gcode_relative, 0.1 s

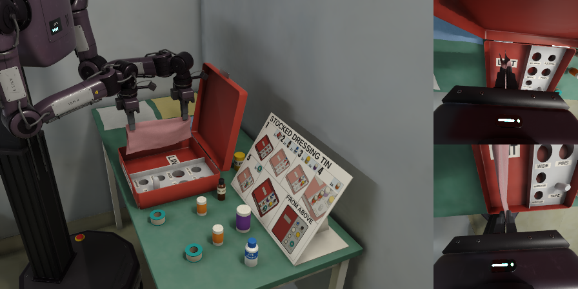R 304 55 190, 0 0 -100, 50 -87 0, 3. L 479 156 192, 0 0 -100, 49 -87 0, 3. Base. Camera 755 -1184 868, -10 86 -51, 99 11 0

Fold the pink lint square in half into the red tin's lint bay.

T1 G91 G1 X-3.3 Y4.0 Z-4.6 A0.0 B0.0 C0.0 S5.0
T2 G91 G1 X-3.4 Y3.9 Z-3.8 A0.0 B0.0 C0.0 S5.1
